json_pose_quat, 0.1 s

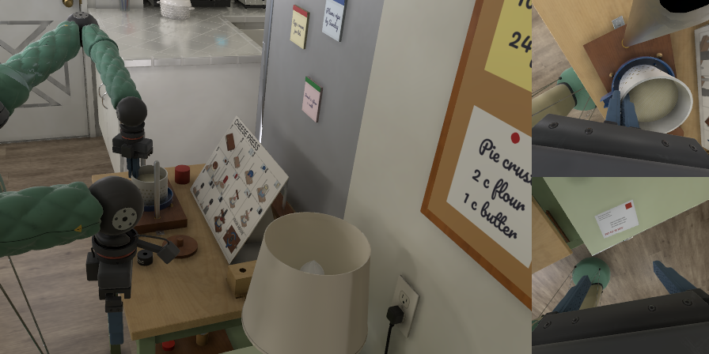R 497 -549 303, 0 0 -100, 0 -100 0, 110. L 487 267 111, 0 0 -100, 92 -40 0, 4. Base. Camera 564 -1275 968, 19 86 -48, 98 -17 9
{"right": {"position": [0.497, -0.549, 0.303], "rotation": [0.001, -1.000, 0.000, 0.001], "gripper": 0.110}, "left": {"position": [0.487, 0.267, 0.111], "rotation": [0.002, -0.836, -0.549, 0.000], "gripper": 0.004}, "base": [0.000, 0.000, 0.000]}

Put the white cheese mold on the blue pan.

{"left": {"rotation": [0.001, -0.836, -0.549, -0.001], "gripper": 0.024}, "base": [0.000, 0.000, 0.001]}
